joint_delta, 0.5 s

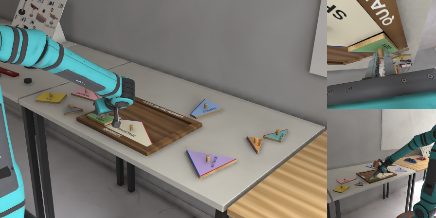R joints -15 -8 133 60 56 -110, 490 283 46, 1 75 -66, -100 2 0, 12. Base. Camera -124 -1105 776, 48 76 -43, 85 -53 1

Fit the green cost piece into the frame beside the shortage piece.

R498504508507493489488 B500500500
